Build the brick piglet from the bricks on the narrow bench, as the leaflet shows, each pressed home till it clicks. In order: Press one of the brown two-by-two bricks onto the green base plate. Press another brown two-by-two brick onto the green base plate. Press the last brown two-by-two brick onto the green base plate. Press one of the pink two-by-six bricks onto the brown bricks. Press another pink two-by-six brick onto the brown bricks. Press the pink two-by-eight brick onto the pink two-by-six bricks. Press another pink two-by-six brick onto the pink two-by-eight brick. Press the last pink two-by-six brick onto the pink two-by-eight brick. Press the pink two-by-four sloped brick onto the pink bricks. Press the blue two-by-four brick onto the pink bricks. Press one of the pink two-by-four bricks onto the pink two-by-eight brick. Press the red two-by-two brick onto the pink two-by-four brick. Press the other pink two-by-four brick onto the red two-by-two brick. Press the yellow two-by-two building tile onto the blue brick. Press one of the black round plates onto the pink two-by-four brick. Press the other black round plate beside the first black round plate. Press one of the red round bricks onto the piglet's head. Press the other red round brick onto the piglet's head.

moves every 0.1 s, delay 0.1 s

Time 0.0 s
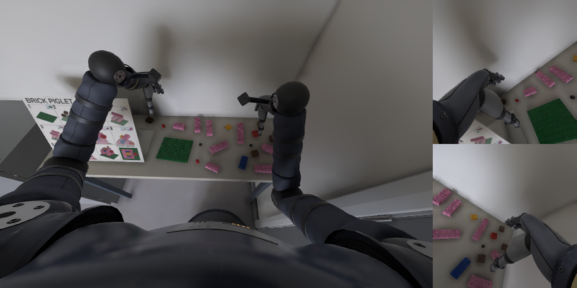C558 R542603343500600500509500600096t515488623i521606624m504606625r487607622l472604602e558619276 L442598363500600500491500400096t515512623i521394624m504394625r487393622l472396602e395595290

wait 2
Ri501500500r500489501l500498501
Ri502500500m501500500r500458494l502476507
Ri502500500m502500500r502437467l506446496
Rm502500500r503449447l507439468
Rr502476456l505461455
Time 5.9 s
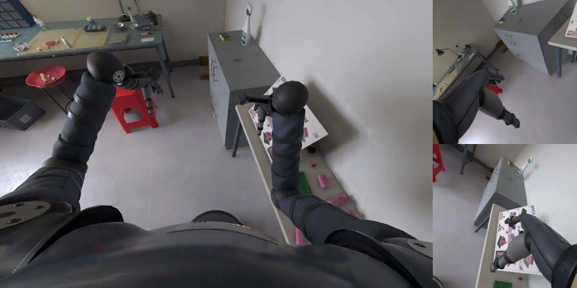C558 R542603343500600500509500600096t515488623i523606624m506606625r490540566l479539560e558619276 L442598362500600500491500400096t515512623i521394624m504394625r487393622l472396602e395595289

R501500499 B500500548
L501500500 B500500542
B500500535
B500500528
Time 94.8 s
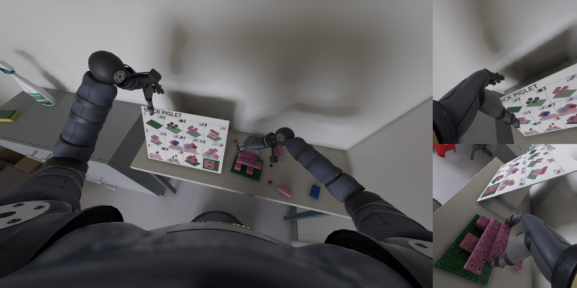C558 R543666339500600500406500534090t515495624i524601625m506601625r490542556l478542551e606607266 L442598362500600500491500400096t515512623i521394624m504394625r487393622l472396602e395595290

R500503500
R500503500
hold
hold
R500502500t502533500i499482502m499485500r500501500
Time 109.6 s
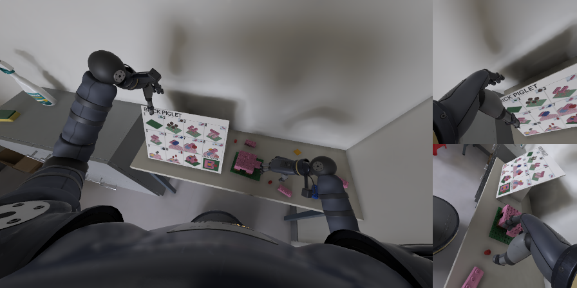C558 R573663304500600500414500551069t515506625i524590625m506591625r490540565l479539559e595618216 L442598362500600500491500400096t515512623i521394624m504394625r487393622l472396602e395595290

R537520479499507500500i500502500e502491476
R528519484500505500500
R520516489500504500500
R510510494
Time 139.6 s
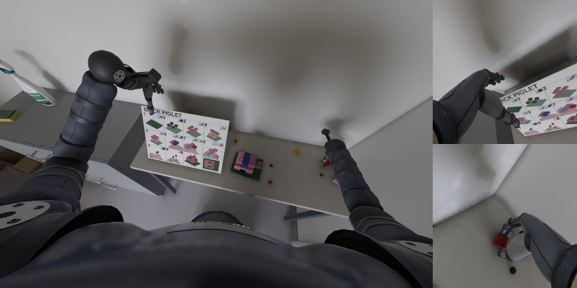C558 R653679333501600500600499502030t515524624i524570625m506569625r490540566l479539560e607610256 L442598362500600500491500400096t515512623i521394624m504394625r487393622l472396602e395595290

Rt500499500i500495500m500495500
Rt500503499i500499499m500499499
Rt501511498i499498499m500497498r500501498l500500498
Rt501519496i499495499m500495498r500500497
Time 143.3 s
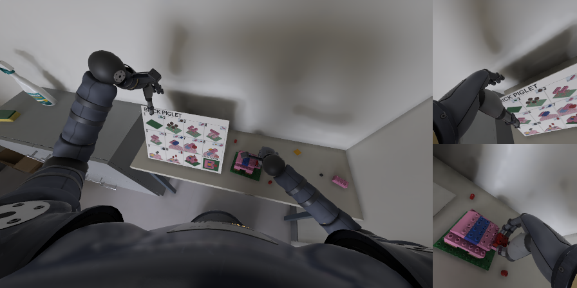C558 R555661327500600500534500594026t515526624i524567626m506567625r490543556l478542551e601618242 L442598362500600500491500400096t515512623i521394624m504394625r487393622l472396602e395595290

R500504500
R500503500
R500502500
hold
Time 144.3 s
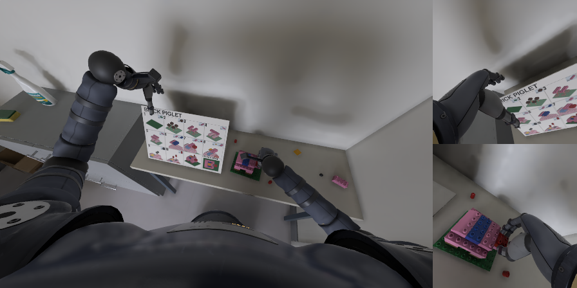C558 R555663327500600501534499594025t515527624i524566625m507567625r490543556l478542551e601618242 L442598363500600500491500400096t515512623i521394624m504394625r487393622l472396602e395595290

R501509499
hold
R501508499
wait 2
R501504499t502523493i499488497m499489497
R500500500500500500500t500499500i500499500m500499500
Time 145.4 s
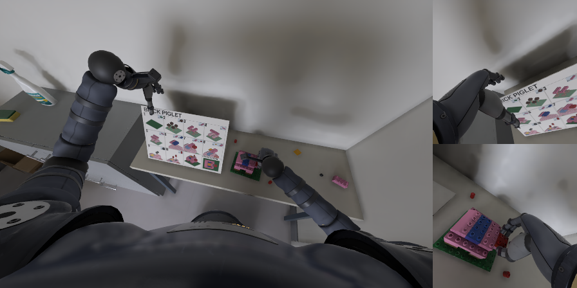C558 R555663327500600501534499594030t515523624i524569625m507569626r490543556l478542551e601618241 L442598362500600500491500400096t515512623i521394624m504394625r487393622l472396602e395595290

Rt500495500i500505500r500498505l500499504
R500497501t500497500i500502500m499503500r500499504l500499503
R500487500r500497504l501499505e504497505
R502477499500501500500t500497500i500503500m499503500r500498504l501499504
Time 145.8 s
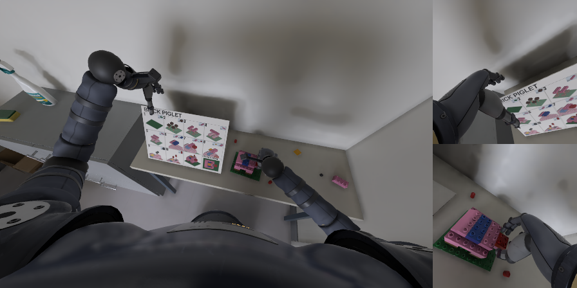C558 R555661327500600501534499594041t515518624i524574625m506575626r490541561l478540555e601617242 L442598362500600500491500400096t515512623i521394624m504394625r487393622l472396602e395595290

R515479497500505500500t500489500i500512500m500511500l501499504
R529487495500510500500t500483500i500518500m500517500r500500502
R541494493500516500500r500500502
R548498492500521500500l500500501
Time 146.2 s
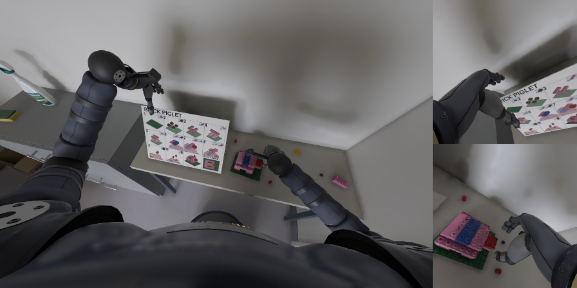C558 R564655325500600501544499590067t515506625i524588626m506588626r490540564l479539559e606615239 L442598362500600500491500400096t515512623i521394624m504394625r487393622l472396602e395595290

R553501491500525500500r500501501e511492485
R556503490499528500500r500501501e509493487
R558504490500530500500e506495489
R557506490500530500500e503498491
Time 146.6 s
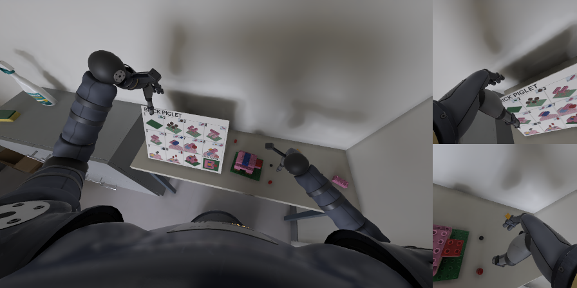C558 R587656321500600501574500567076t515501624i524592626m506592626r490540566l479539560e610612233 L442598362500600500491500400096t515512623i521394624m504394625r487393622l472396602e395595290

R557506489499530499500e501499494
R557507490499530499500e499500497
R557508490500530500500e498501500
R557509490500530500500e498502504
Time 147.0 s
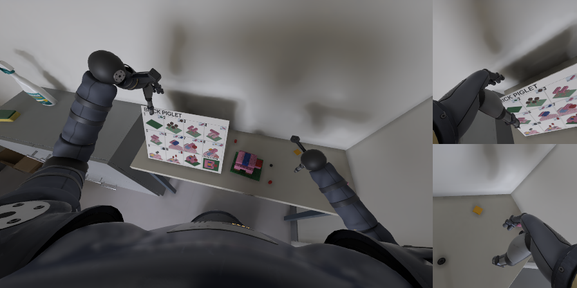C558 R612658317500600501596500528076t515501624i524592626m506592626r490540566l479539560e610612231 L442598362500600500491500400096t515512623i521394624m504394625r487393622l472396602e395595290

R557510490499530499500e498502509
R556511490499530499500e498502513
R555513490500530500500e498502517
R554514491500529500500e499500521
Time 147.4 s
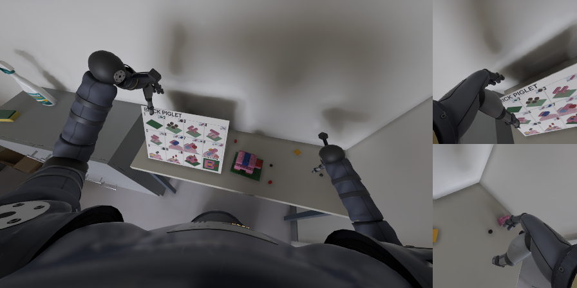C558 R636663312500600500598500483076t515501624i524592626m506592626r490540566l479539560e609612236 L442598362500600500491500400096t515512623i521394624m504394625r487393622l472396602e395595290

R549514492500527499500
R543513493500524499500
R534513494500519499500
R525510496500514499500
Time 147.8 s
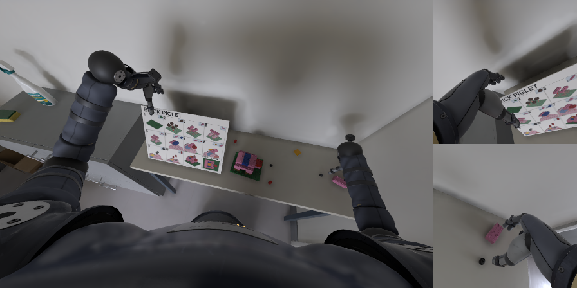C558 R656669309499600500585501447076t515501624i524592626m506592626r490540566l479539560e609612247 L442598362500600500491500400096t515512623i521394624m504394625r487393622l472396602e395595290

R513506498499508499500
hold
R500500500500500500500
hold
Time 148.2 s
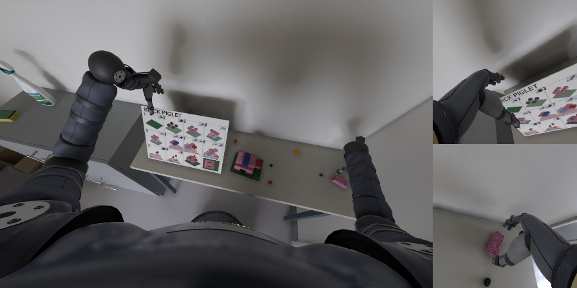C558 R661672308500600500579500438076t515501624i524592626m506592626r490540566l479539560e609611250 L442598362500600500491500400096t515512623i521394624m504394625r487393622l472396602e395595290

R500501500
R499508500
R499514500t500503500i500497500m500498500
R499516500t500505500i500498500r500500499
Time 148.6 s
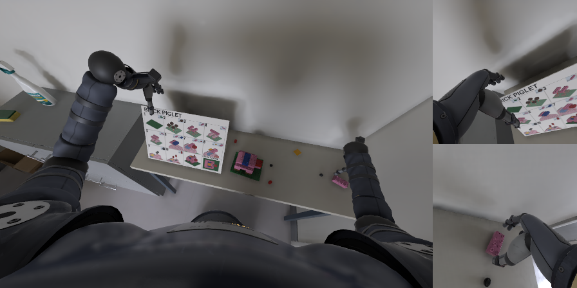C558 R661675308500600500579500438075t515501624i524592626m506592626r490540566l479539560e608611251 L442598362500600500491500400096t515512623i521394624m504394625r487393622l472396602e395595290

R500515500t500503500i500498500m500497500r499500500
R500510500t500505500i500496500m500495500
R500505500t500504500m500495500
Rt500504500i500495500m500495500
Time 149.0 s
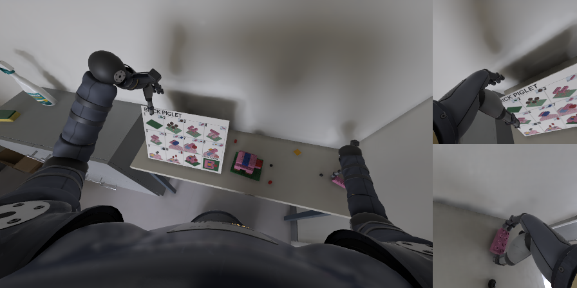C558 R661679308500600500579500438066t515506624i524588625m506588626r490540566l479539560e607612253 L442598362500600500491500400096t515512623i521394624m504394625r487393622l472396602e395595290

Rt500504500i500495500m500495500r501500500
Rt500504500i500495500m500495500
Rt500499500i500500499m500500499
Rt500506500i500498500m500497499r500500499l500500499
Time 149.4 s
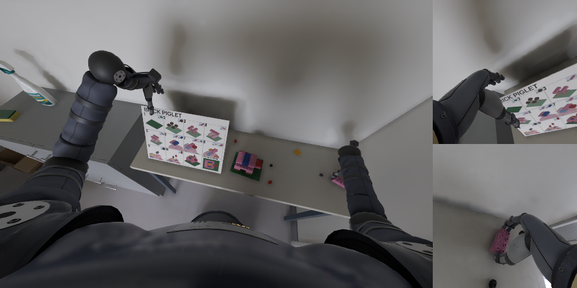C558 R661679308500600500579500439061t515507624i524584625m506584626r490540566l479539560e606612253 L442598362500600500491500400096t515512623i521394624m504394625r487393622l472396602e395595290

Rt500514499i499495500m500494499r500500497l501500497
R500499500t501519498i499492500m500492499
R500492500m500492499r500500497l501501497
R498483500500499500500t501518498i500490499m500489498r500500497l501500497
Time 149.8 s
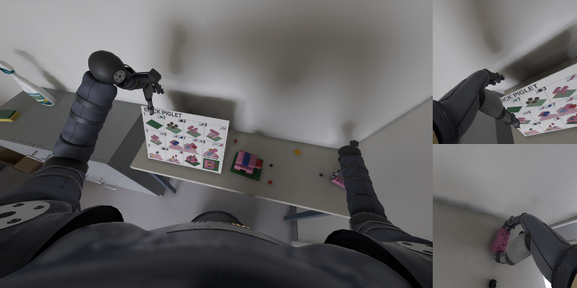C558 R661678308500600500579500439058t515510624i523584625m506584625r490540563l479539557e607612252 L442598362500600500491500400096t515512623i521394624m504394625r487393622l472396602e395595290

R489475502500495500500
R478471504500489500500r500500497l500500498
R465472506500484500500e504501475
R455475508500479500500m500490499r499500497l500500498
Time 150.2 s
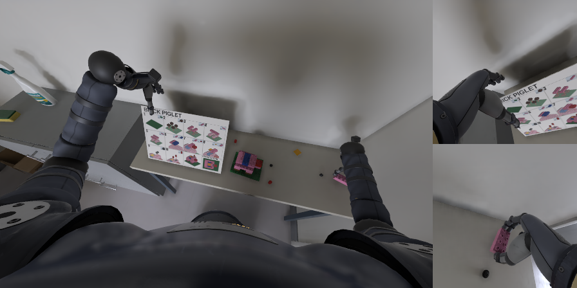C558 R652667310500600500587500451058t515510624i524583625m506583625r491540560l479540554e608612244 L442598362500600500491500400096t515512623i521394624m504394625r487393622l472396602e395595290

R446479510500475501500
R441482511500472501500r500501498l500501498
R438486511500470500500e500501486
R438488512500470500500e501500491
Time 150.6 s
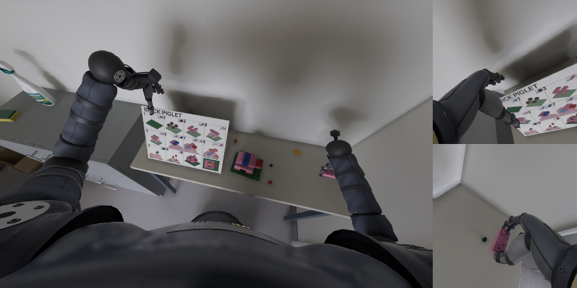C558 R631659313500600500599500483058t515510624i524583625m507583626r490540557l479540552e608613236 L442598362500600500491500400096t515512623i521394624m504394625r487393622l472396602e395595290

R438491512500470501500t501519498r499501499l500501499e499501496
R437492512500470501500e497502500
R436494512500470501500e496503504
R437495513500470501500m499490498r500502499e495503508
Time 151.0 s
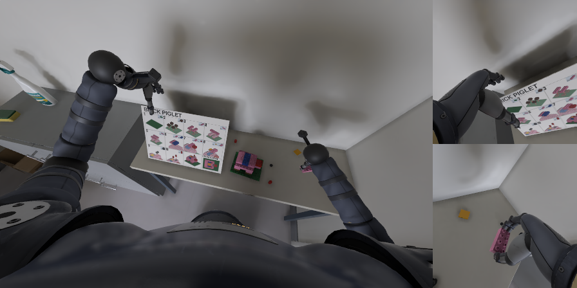C558 R600655319500600500594500533058t515510624i524583625m507583626r490542556l478541551e607614236 L442597362500600500491500400096t515512623i521394624m504394625r487393622l472396602e395595290

R437497512500470500500e493504511
R437498512500470500500e491505513
R437499512500470501500e490506515
R438500512500471501500e489506517
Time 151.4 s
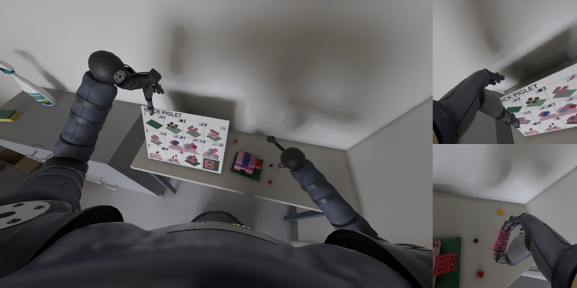C558 R576654324501600500574500567058t515510624i524583625m506583625r490543556l478541551e603616242 L442598362500600500491500400096t515512623i521394624m504394625r487393622l472396602e395595290

R444502511500473501500e489505517
R451503510500476501500e490504515
R461504507501480501500e492503512
R471503505501485501500
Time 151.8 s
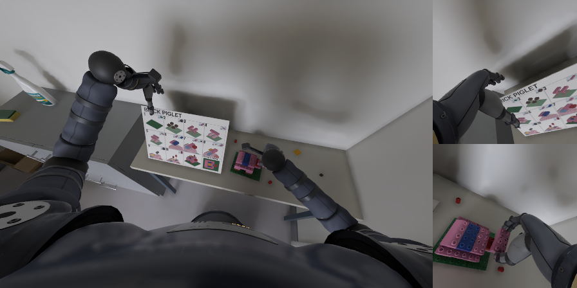C558 R553655328500600500543500590058t515510624i524583625m506583625r490543556l478541551e599618248 L442598362500600500491500400096t515512623i521394624m504394625r487393622l472396602e395595290

R484502503500492501500
hold
hold
hold
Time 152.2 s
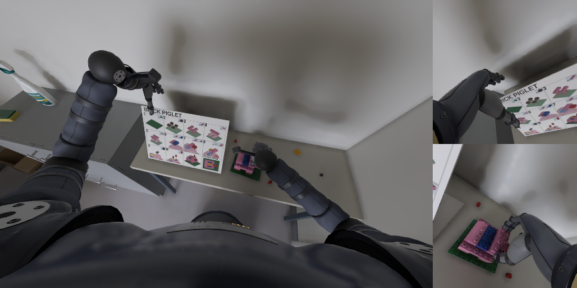C558 R547656329500600500534500594058t515510624i524583625m506583625r490543556l478541551e597619250 L442598362500600500491500400096t515512623i521394624m504394625r487393622l472396602e395595290

hold
hold
R500502500
R501504500
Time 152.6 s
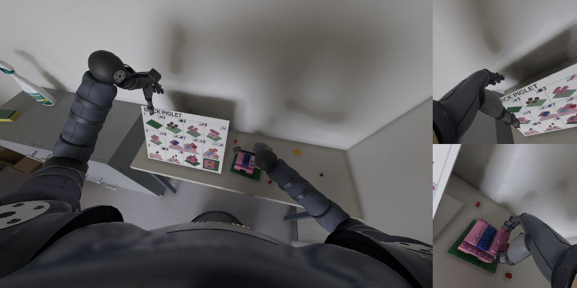C558 R547656329500600500534500594058t515510624i524583625m506583625r490543556l478541551e597619250 L442598362500600500491500400096t515512623i521394624m504394625r487393622l472396602e395595290

R501504500
R501504500500500499500
R500504500
R500503500
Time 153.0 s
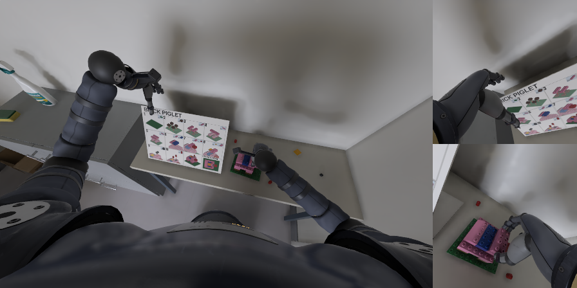C558 R548658329500600500534500594058t515510624i524583625m506583625r490543556l478541551e597619249 L442598362500600500491500400096t515512623i521394624m504394625r487393622l472396602e395595290

hold
R500501500
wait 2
Rt502531495i498485499m500485497r500500501l500500501
R500502500t504545488i498478497m500478494
R500505499t504547486i498477496m499477493
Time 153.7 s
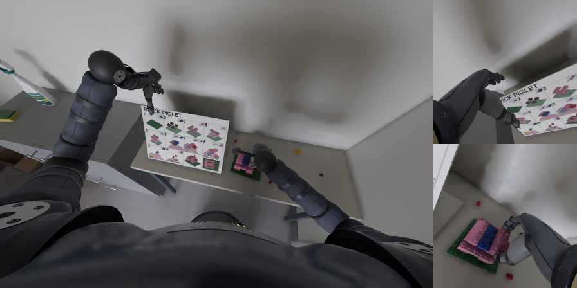C558 R548658329500600500534500594057t515510624i524582625m506582625r490543557l478541551e597619249 L442598362500600500491500400096t515512623i521394624m504394625r487393622l472396602e395595290

R501508499t505548486i498476496m499476494r500500499
R501510499m499476494l500500499
R501512498
R501514498
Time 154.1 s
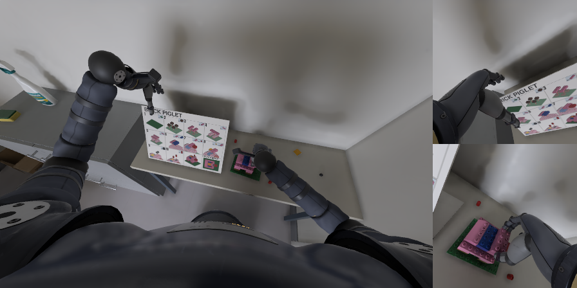C558 R548659330500600501534499594057t515510624i523582625m506582625r490543556l478542551e597619249 L442598363500600500491500400096t515512623i521394624m504394625r487393622l472396602e395595290

R501514498
R501514498
hold
hold
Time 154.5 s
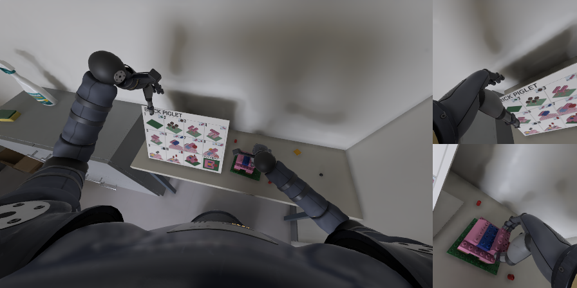C558 R548659330500600501534499594056t515510624i523582625m506582625r490543556l478541551e597619249 L442598363500600500491500400096t515512623i521394624m504394625r487393622l472396602e395595290

R501506499499500500500t503537492i499482498m500482496
R500500499500500500500t501513499i500494500m500494499
R500500499t500499500i500501500m500501500
Rt500498500i500502500m500502500
R499500499t500497500i500503500m500503500
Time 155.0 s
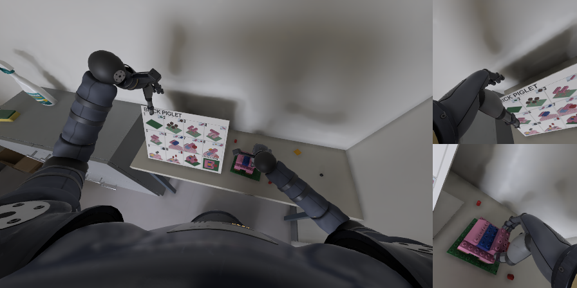C558 R548659329500600501534499594061t515508624i524585625m506585625r490543556l478541551e597619248 L442598362500600500491500400096t515512623i521394624m504394625r487393622l472396602e395595290

Rt500496500i500503500m500503500
Rt500492500i500509500m500509500r500498504l501499504
Rt500495500i500507500m500507500r500499504l501499503
Rt500498500i500502500m500502500r500498507l501498506
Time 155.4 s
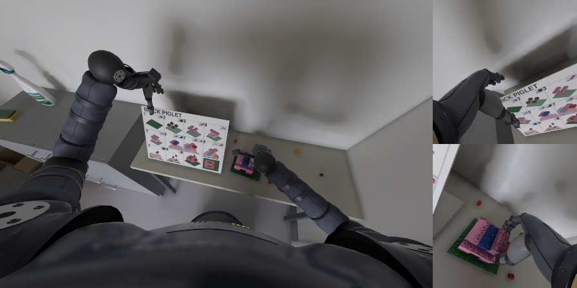C558 R547659329500600501534499594073t515502625i524591626m506591625r490542558l478541553e597619248 L442598362500600500491500400096t515512623i521394624m504394625r487393622l472396602e395595290

R500497500t500501500i500498500l500499503
R500486500r500500504l500500503
R501477500t500501500i500499500m500499500r500500502l500500502
R501482500r500500502l501499502
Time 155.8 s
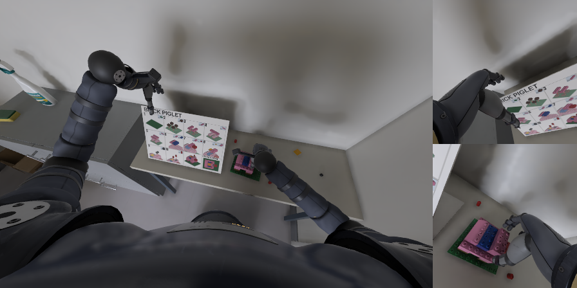C558 R548653329500600502534499594073t515502624i524591626m506591625r490541564l478540557e597619249 L442598362500600500491500400096t515512623i521394624m504394625r487393622l472396602e395595290

R500494500t500501500l501500502
Rr500500502l501500501
Rl500500501
hold
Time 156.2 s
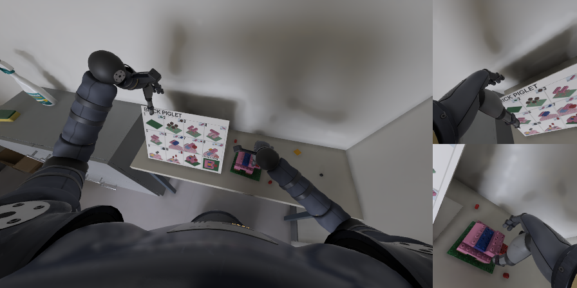C558 R548652329500600501534499594072t515503624i524591625m506591625r490541566l479539559e597619250 L442598362500600500491500400096t515512623i521394624m504394625r487393622l472396602e395595290

Rt500498500i499502500m500494499
Rt500494500i497507500m499477491
Rt500489499i494512499m499458470
Rt500487498i493512498m500462455
Rm501478464
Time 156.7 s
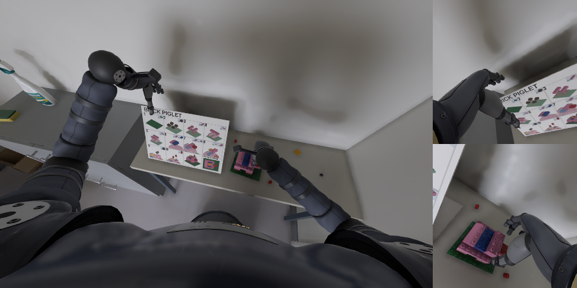C558 R548652329500600501534499594068t515493624i518603625m505549596r490541566l479539560e597619250 L442598362500600500491500400096t515512623i521394624m504394625r487393622l472396602e395595290

Rt500495499i497503499
Rt500498500m500498493
Rm500500495
hold
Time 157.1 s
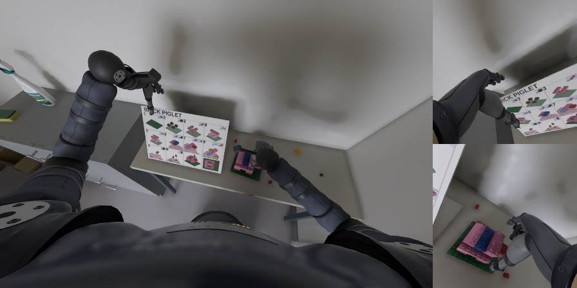C558 R547652329500600501534499594072t515487623i515606624m506543576r490541566l479539560e597619250 L442598362500600500491500400096t515512623i521394624m504394625r487393622l472396602e395595290

hold
R500493500e503497504
R502487500t500504501i500490502
R514487504500502500500t500512501i500483499
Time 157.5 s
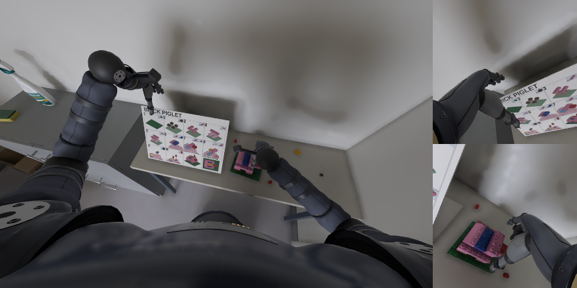C558 R548650329500600502534498594071t515488623i515605624m506544574r490541566l479539560e598618251 L442598362500600500491500400096t515512623i521394624m504394625r487393622l472396602e395595290

R527492508500505500500t500512501i500484497
R539498512500508500500t500512499i500487489
R546504514500510500500t500510493i501488484
R550509515500512500500t500512486i501490487
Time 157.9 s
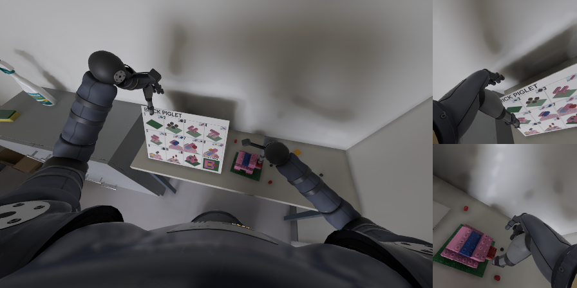C558 R563648334500600501544499590042t515505623i515581614m506544574r490541566l479539560e604614250 L442598362500600500491500400096t515512623i521394624m504394625r487393622l472396602e395595290

R552512516500514500500t500511484i500497493e514491498
R553514516500515500500t501508492i500501500
R553515517500515500500t500507498i501493498m500500499r500500498l500500499
R551519516500514500500t500502498i500499500m501500500r500499500l501500500
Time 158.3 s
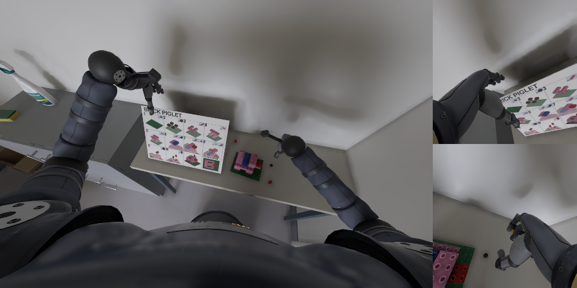C558 R583653340500600501560499580029t516516609i516577608m506544574r490541566l479539560e609611249 L442598362500600500491500400096t515512623i521394624m504394625r487393622l472396602e395595290

R551521516500514500500t500505497i501496498m500500499r500500499l500500499
R550523515500514500500t501513494i501490496m500500497r500500498l500501498
R548525515500514499500t501499499i500502501m500500501r500500501l500500501e497499512
R541525513500514499500t500495500i499505502r500500501l500500501e495500515
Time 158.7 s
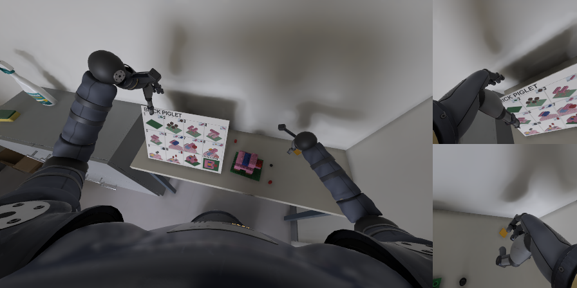C558 R605662347499600500575500566015t516525605i517568605m506544572r490540564l478539558e608611253 L442597362500600500491500400096t515512623i521394624m504394625r487393622l472396602e395595290

R534524511500512500500m500500502
R526522508500509500500
R519518506500507499500
R510510503
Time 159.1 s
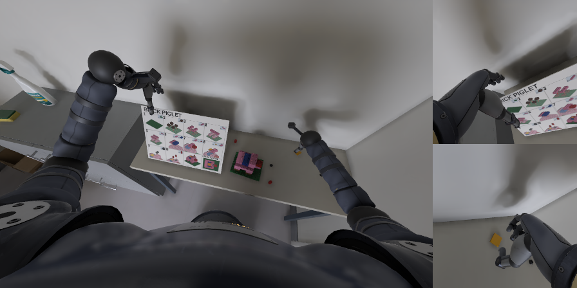C558 R619673351500600499586501552027t516518606i516576608m506543574r490540566l478539559e605611258 L442597362500600500491500400096t515512623i521394624m504394625r487393622l472396602e395595290

R503503501
hold
hold
hold
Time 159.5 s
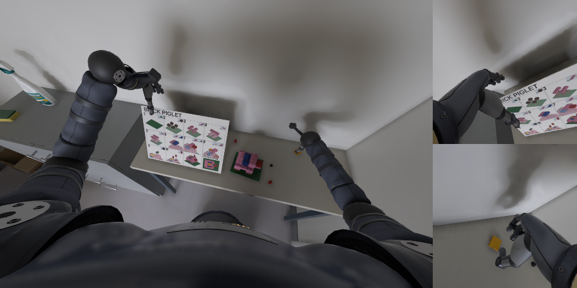C558 R620674352500600500586500551027t516518606i516576608m506543574r490540566l478539559e605611259 L442597362500600500491500400096t515512623i521394624m504394625r487393622l472396602e395595290

R499508501500501500500
R499515501
R499516501501501500500
R500513500
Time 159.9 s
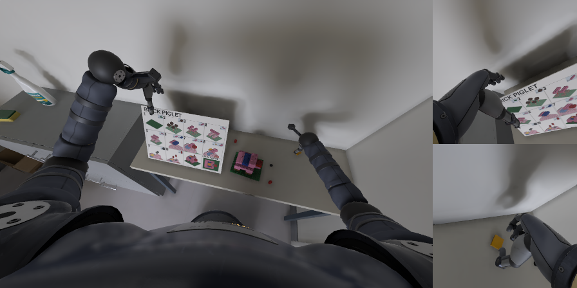C558 R620679352500600500587500550027t516518606i516576608m506543574r490540566l478539559e603612260 L442598362500600500491500400096t515512623i521394624m504394625r487393622l472396602e395595290

R500514499
R500515499
R500512500
R500507501
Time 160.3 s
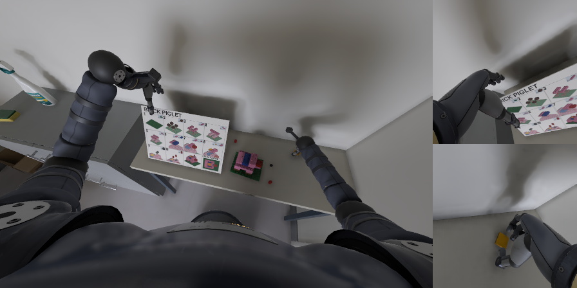C558 R620684352500600500587500550027t516518606i516576608m506543574r490540566l478539559e600614261 L442597362500600500491500400096t515512623i521394624m504394625r487393622l472396602e395595290

R500504500
R500503500
hold
hold
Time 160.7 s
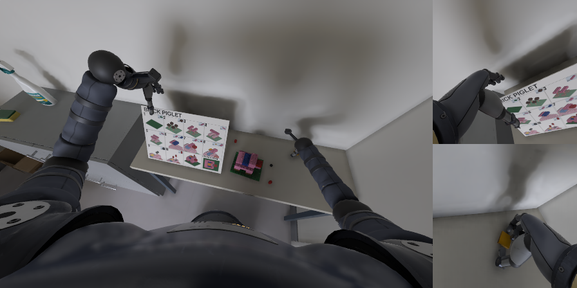C558 R620686352500600501587499550027t516517606i516576607m506543574r490540566l478539559e600614262 L442597362500600500491500400096t515512623i521394624m504394625r487393622l472396602e395595290

Rt500504500i500496500
Rt501505500i501495500
hold
Ri501495500
